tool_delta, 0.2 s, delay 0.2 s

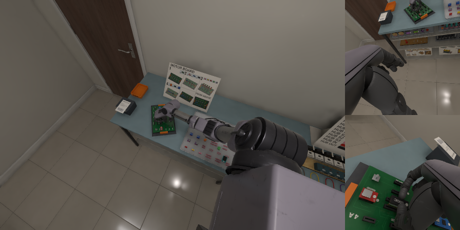R -94 889 455, 3 100 -4, -100 3 8, 2, tips 15 33 109, 22 56 110, 5 45 63, -12 43 56, -28 40 51. L -290 566 -237, 18 97 -17, 14 -20 -97, 96, tips 15 12 123, 26 -105 124, 5 -106 125, -16 -106 122, -40 -102 103. Base. Head -64 60. Camera 935, 0 87 50, 100 0 0

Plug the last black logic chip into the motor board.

R499501508502505500498t504521488i499480485m500500500r500500500l500500500 L500500500t500500500m500500500 B500500500
